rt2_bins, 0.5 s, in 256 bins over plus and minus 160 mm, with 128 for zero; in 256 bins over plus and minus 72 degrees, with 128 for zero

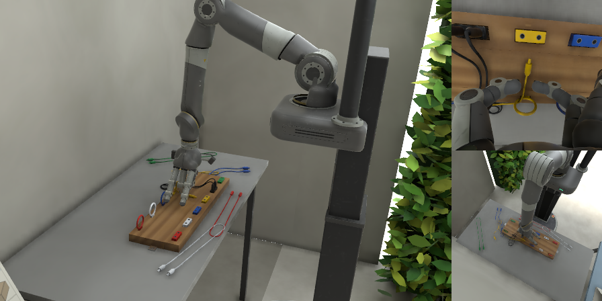R 485 -9 52, 0 3 -100, -2 100 3, 18, tips 0 -22 157, 30 124 157, 0 19 160, -30 124 158. Base. Camera -93 1482 851, 26 -89 -37, -95 -30 6

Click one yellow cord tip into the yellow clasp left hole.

0 128 127 111 125 128 131 240 128 132 128 128 128 128 128 124 128 128 128 128 128 128 128
